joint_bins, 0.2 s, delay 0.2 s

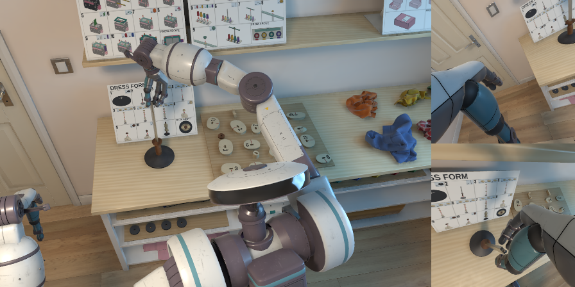R joints 141 3 -109 51 108 -94 103, 879 95 1158, -24 38 -89, 46 -77 -45, 24, tips 20 35 153, 30 80 155, 6 77 154. L joints 27 60 46 120 71 -103 7, 503 597 1106, 0 0 -100, -100 0 0, 119, tips 22 14 152, 30 -130 154, 6 -130 154. Torso joints 411. Base. Camera -305 301 2150, 63 -27 -73, -38 -92 1

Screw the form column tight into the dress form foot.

123 125 136 117 124 134 47 51 128 128 128 128 128 128 128 128 128 128 128 128 128 128 128 128 255 128 128 128 128 128 128 128 128 128 128 128 128 128
